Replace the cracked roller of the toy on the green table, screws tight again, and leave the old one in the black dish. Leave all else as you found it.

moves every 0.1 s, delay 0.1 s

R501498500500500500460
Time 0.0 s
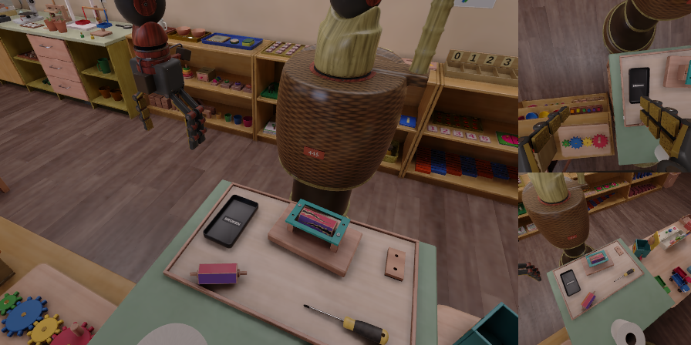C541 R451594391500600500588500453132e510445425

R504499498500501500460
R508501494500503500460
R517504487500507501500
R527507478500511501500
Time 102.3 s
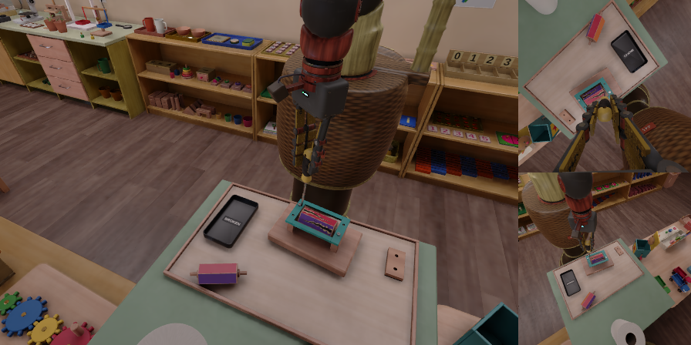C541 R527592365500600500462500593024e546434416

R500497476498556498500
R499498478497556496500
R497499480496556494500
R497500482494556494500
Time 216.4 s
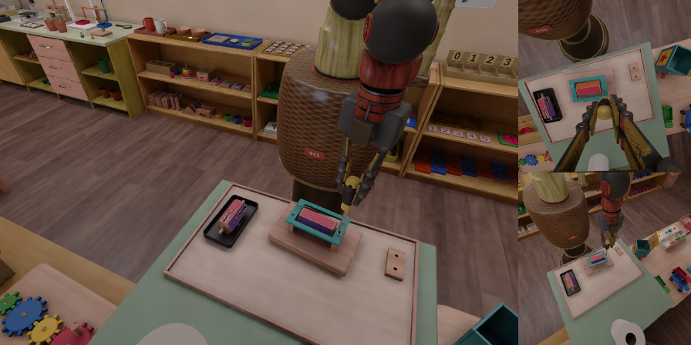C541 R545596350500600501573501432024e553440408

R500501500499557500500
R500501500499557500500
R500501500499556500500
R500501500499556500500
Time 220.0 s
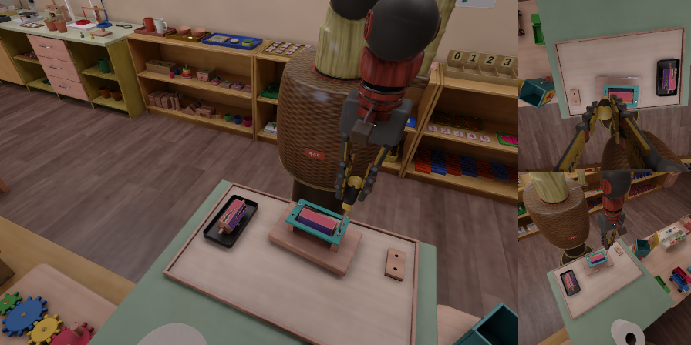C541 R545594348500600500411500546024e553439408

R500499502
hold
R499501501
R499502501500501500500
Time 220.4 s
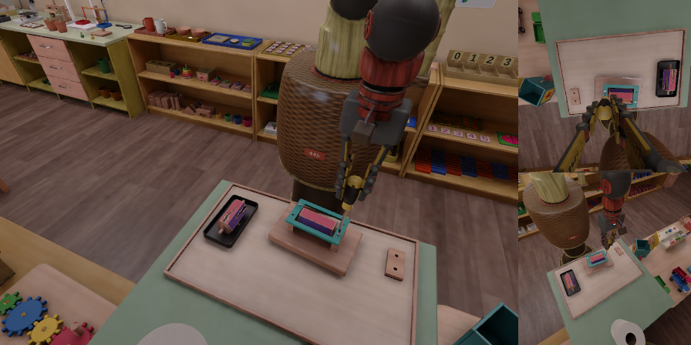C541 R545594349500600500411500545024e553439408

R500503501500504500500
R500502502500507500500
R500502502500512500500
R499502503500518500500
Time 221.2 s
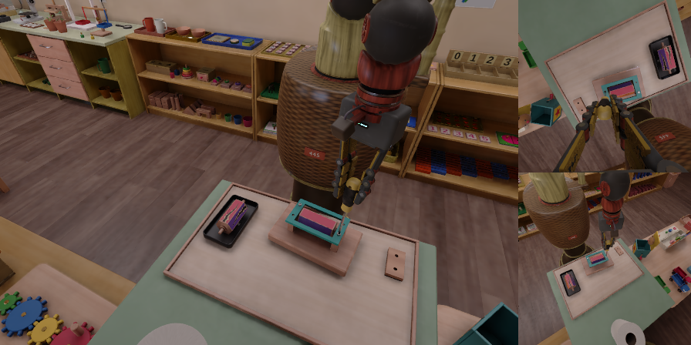C541 R545596349500600499435501576024e553440407

R500501503501544500500
R499501503501554499500
R499501503500559499500
R500501503500560499500
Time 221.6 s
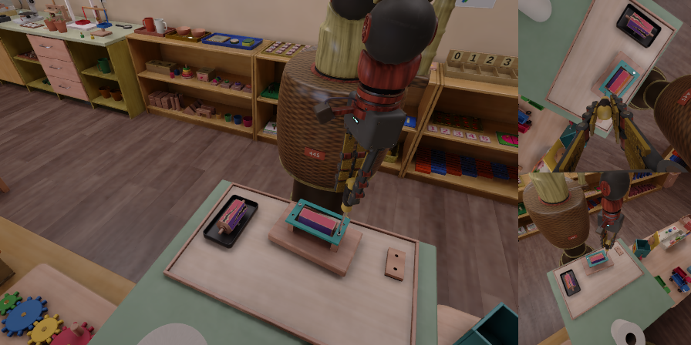C541 R545596349500600499496501600024e553440408

R501501503500560499500
R501501503500560499500
R501501503500560499500
R501501503500560498500
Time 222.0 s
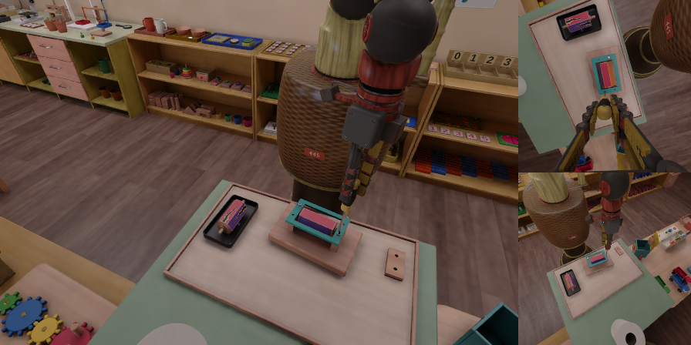C541 R545596350499600500573501568024e553440408

R501501503499560498500
R501501502499560499500
R502501502499560499500
R501502501499560499500
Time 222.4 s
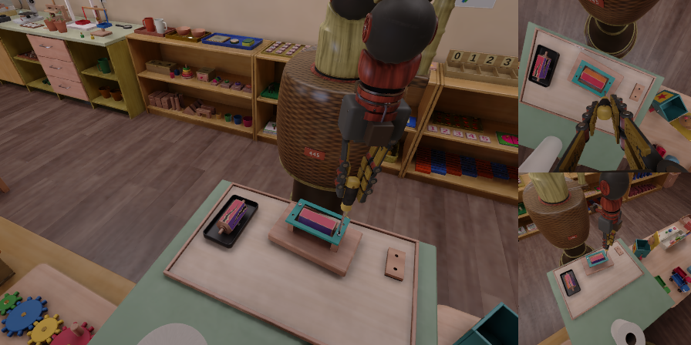C541 R545596350499600500599501489024e553439408

R501502501499560499500
R501502501499560499500
R501502501499560499500
R501502501499561500500
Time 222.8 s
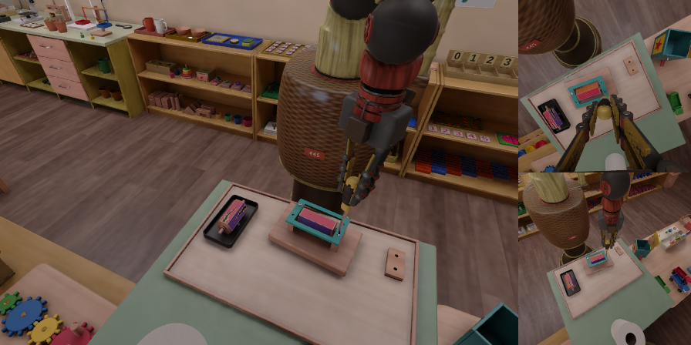C541 R546596350500600501556501417024e553440407

R501502501499561500500
R500502501499560500500
R500502501499560500500
R499502501499556500500
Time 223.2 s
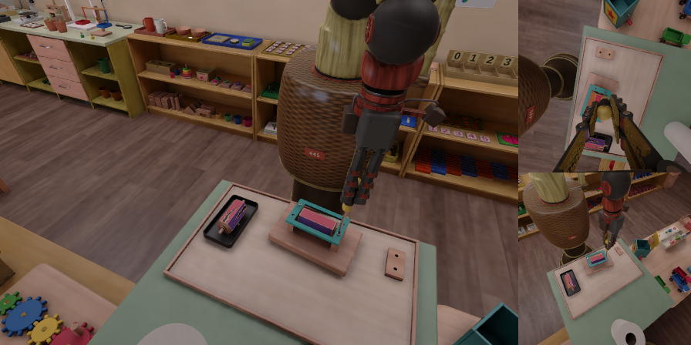C541 R546596349500600500473500404024e553440407

R500502501499536500500
R499502501499515500500
hold
hold
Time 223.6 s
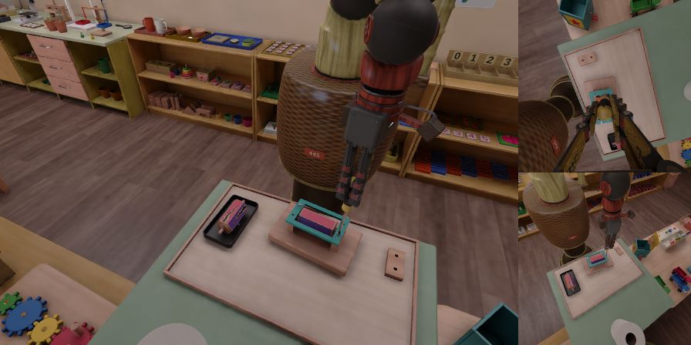C541 R546596349500600500435500424024e553440407

R500498501
R500494501500496500500
R500493502500475500500
R500495503499452500500
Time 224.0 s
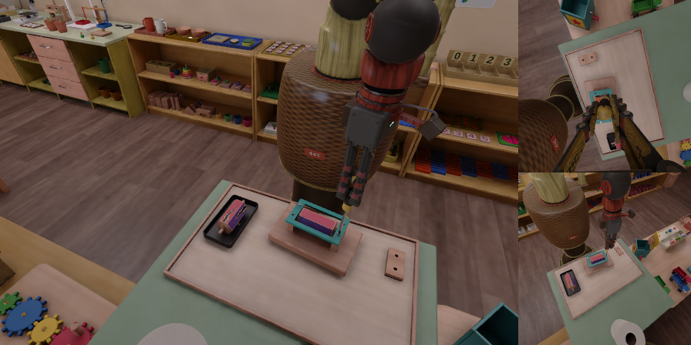C541 R546595349500600500440500420024e553439408

R500498503499441500500
R499499503500439500500
R499499502500438500500
R498498502500438500500
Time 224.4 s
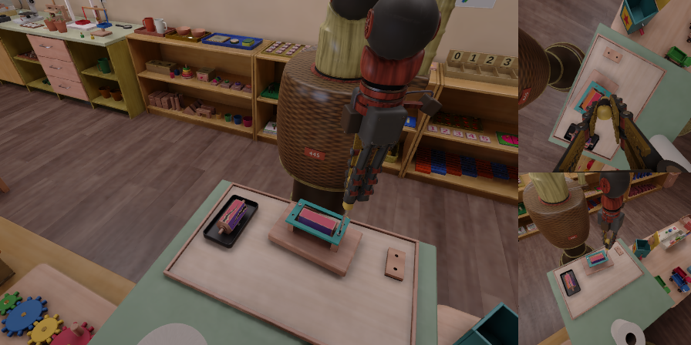C541 R546594350500600500520500402024e553439409

R498498502500438500500
R498498502500438500500
R499499502500438501500
R499499501500438501500
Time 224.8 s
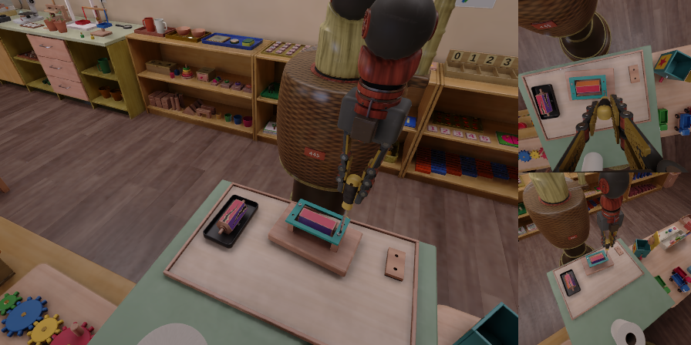C541 R545594350501600500589499454024e553439409

R499499501500438500500
R499498501500438500500
R498498501500438500500
R499498500500438500500
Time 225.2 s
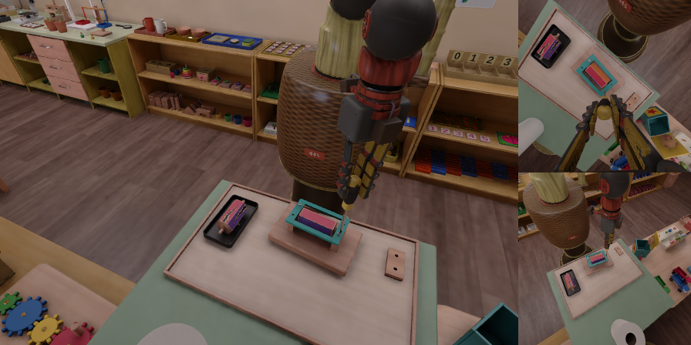C541 R545594350500600500591500541024e553439409

R499499500500439500500
R500498500499438500500
R500498500499438500500
R500498500500438500500
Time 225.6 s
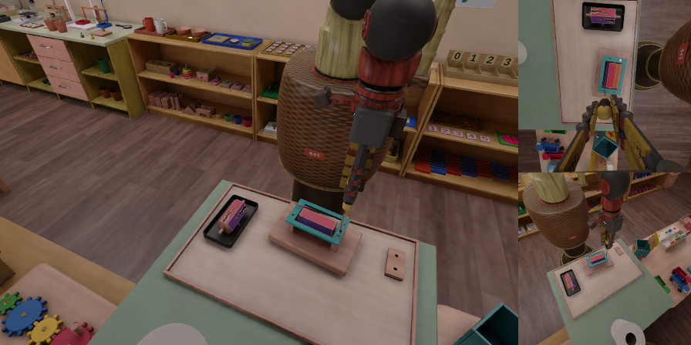C541 R545594349500600500524500597024e553439408

R500499500500438500500
R500499500500438500500
R501499501499438500500
R501498501499442500500
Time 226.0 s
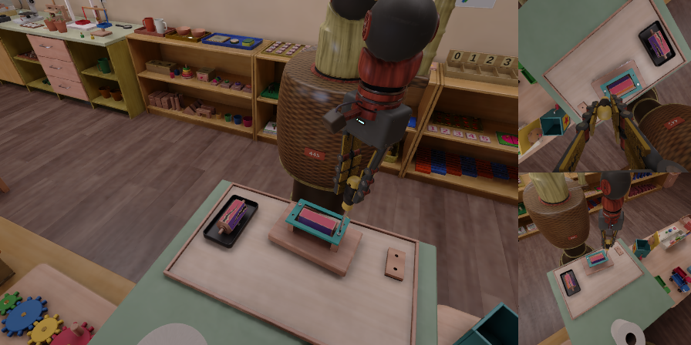C541 R545595349500600500439500580024e553439408

R500498501500463500500
R500498501500486500500
hold
R500499502500500500500
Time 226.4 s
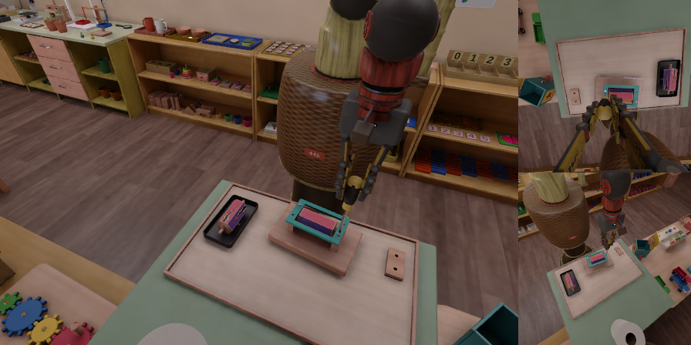C541 R546595349500600500411500546024e553439408

R499499502
R499500501
R499501501500501500500
R499502501500504500500
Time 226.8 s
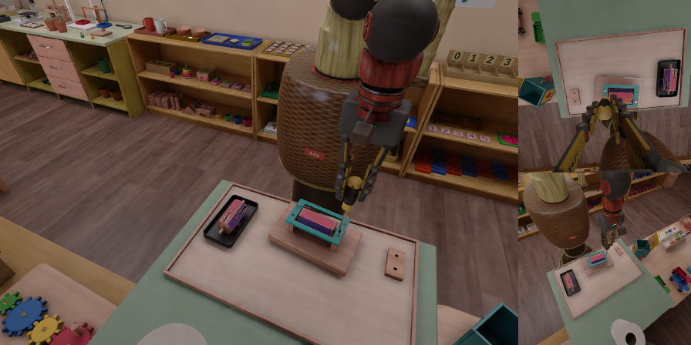C541 R545595349500600500411500546024e553439408

R499502501500507500500
R500502502500513500500
R500502503500518500500
R500502503500521500500
